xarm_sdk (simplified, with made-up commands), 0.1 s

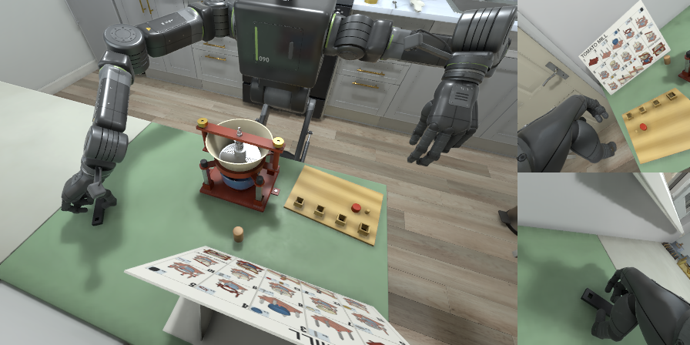R 697 -305 17, 0 0 -100, 59 -81 1, 20, tips 17 22 106, 17 71 108, 6 43 74, -10 40 66, -21 39 60. L 418 403 232, 0 0 -100, -100 1 0, 45, tips 15 -17 125, 24 -77 126, 6 -77 125, -10 -40 66, -21 -39 60. Base. Camera 866 191 562, -62 -19 -76, -32 95 3
right.set_servo_cartesian([697.4, -305.1, 16.7, 179.7, 0.0, 36.3])
right.set_gripper_position(179)
right.move_thumb(16.9, 22.1, 106.0)
right.move_index(16.7, 71.3, 107.6)
right.move_middle(6.1, 43.4, 74.3)
right.move_ring(-9.9, 40.1, 66.0)
right.move_little(-21.3, 39.3, 59.5)
left.set_servo_cartesian([418.3, 402.5, 231.6, -179.9, -0.1, -90.4])
left.set_gripper_position(397)
left.move_thumb(14.9, -16.8, 124.5)
left.move_index(23.5, -76.6, 125.8)
left.move_middle(6.1, -76.9, 125.1)
left.move_ring(-9.9, -40.3, 66.3)
left.move_little(-21.2, -39.4, 59.7)
base.move(0.0, 0.0, 0.0)

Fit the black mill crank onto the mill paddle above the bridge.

right.set_servo_cartesian([697.9, -304.8, 1.9, 179.7, 0.0, 36.4])
right.move_thumb(17.1, 22.7, 106.1)
right.move_index(17.2, 71.5, 107.6)
right.move_middle(6.1, 43.4, 74.7)
right.move_ring(-9.9, 40.3, 65.8)
right.move_little(-21.1, 39.2, 58.9)
left.set_servo_cartesian([418.5, 402.5, 231.5, -179.9, -0.1, -90.4])
left.set_gripper_position(399)
left.move_thumb(14.9, -17.4, 124.7)
left.move_index(24.0, -77.3, 125.9)
left.move_middle(6.1, -77.0, 125.1)
left.move_ring(-9.8, -40.3, 66.9)
left.move_little(-20.5, -39.4, 59.3)
